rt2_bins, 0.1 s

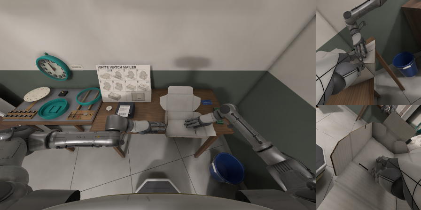R 514 -311 784, 1 4 -100, 4 100 4, 40, tips 30 104 101, 29 155 104, 4 166 110, -19 156 105. L 420 59 868, 6 -20 -98, -27 94 -21, 40, tips 31 -105 101, 29 -155 105, 4 -167 108, -18 -153 110. Base. Head 0 49. Camera 131 1 1479, 66 0 -75, 0 -100 0

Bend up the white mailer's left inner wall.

0 128 128 128 128 128 128 194 128 128 128 128 128 128 128 128 128 128 128 128 128 128 128 128 128 126 157 128 128 128 128 128 128 128 128 128 128 128 128 128 128 128 128 128
